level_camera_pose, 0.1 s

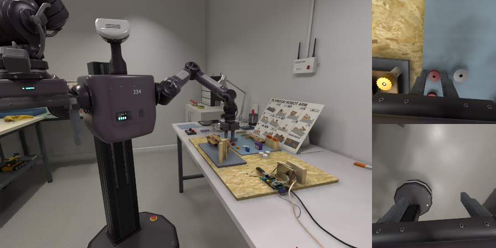R -274 111 321, 0 100 0, -73 0 -68, 110. L 265 378 1103, 0 100 0, 97 0 22, 30. Base. Camera 410, -1 23 97, 100 3 0
R431528330500600500427500432110 L566595526500600500597500522030 B500500500

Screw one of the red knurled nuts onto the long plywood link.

L566595526500600500597500522000
